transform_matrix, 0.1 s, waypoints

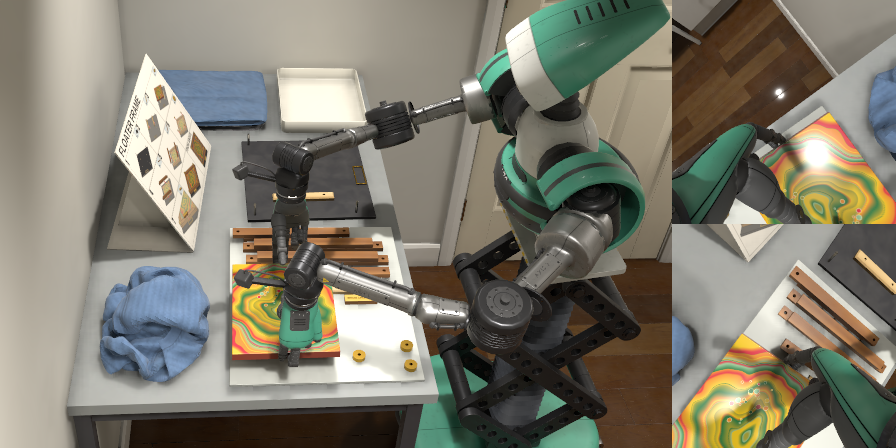R 580 35 117, 5 70 -71, -4 -71 -70, 96, tips 15 -12 123, 24 108 123, 6 109 124, -10 40 66, -22 39 59. L 586 224 117, 1 -70 -72, -2 -72 70, 96, tips 15 12 123, 23 -101 126, 6 -103 126, -10 -40 67, -21 -39 59. Base. Camera 722 1354 1300, -14 -76 -63, -99 13 7
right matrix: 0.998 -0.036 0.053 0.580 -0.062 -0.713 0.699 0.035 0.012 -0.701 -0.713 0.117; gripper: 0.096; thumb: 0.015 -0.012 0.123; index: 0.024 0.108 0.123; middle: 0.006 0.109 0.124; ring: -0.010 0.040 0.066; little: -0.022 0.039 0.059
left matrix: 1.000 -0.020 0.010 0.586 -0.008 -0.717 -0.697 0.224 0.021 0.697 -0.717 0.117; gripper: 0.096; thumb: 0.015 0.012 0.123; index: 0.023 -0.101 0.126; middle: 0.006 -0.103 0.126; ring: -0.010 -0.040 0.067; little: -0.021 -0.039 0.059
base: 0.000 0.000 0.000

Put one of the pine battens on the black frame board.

right matrix: 0.999 -0.026 0.045 0.577 -0.050 -0.708 0.705 0.051 0.014 -0.706 -0.708 0.118; gripper: 0.090; index: 0.024 0.103 0.125; middle: 0.006 0.100 0.126; ring: -0.010 0.040 0.065; little: -0.021 0.040 0.059
left matrix: 1.000 -0.019 -0.001 0.585 -0.014 -0.702 -0.712 0.232 0.013 0.712 -0.702 0.115; gripper: 0.085; index: 0.022 -0.093 0.128; middle: 0.006 -0.102 0.127; little: -0.021 -0.039 0.060
base: -0.001 0.000 0.000
